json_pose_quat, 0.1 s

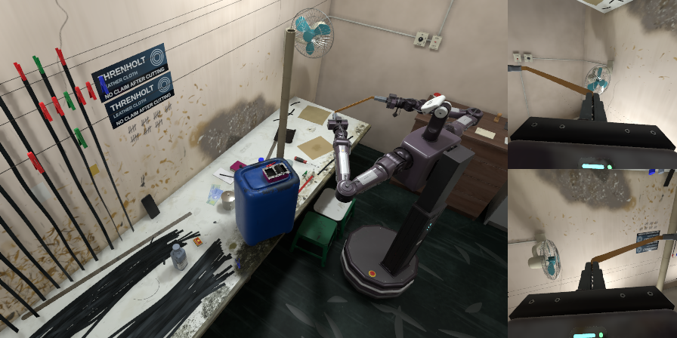R 541 -180 589, 82 57 0, -57 82 0, 2. L 541 182 590, 82 -57 0, 57 82 0, 2. Base. Camera -554 1501 1706, 60 -40 -69, -55 -84 1
{"right": {"position": [0.541, -0.180, 0.589], "rotation": [0.675, -0.211, 0.674, 0.213], "gripper": 0.002}, "left": {"position": [0.541, 0.182, 0.590], "rotation": [0.674, 0.212, 0.676, -0.210], "gripper": 0.002}, "base": [0.000, 0.000, 0.000]}

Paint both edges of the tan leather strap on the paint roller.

{"right": {"position": [0.541, -0.182, 0.590], "rotation": [0.677, -0.210, 0.674, 0.209], "gripper": 0.000}, "left": {"position": [0.542, 0.183, 0.589], "rotation": [0.676, 0.209, 0.675, -0.209], "gripper": 0.000}}
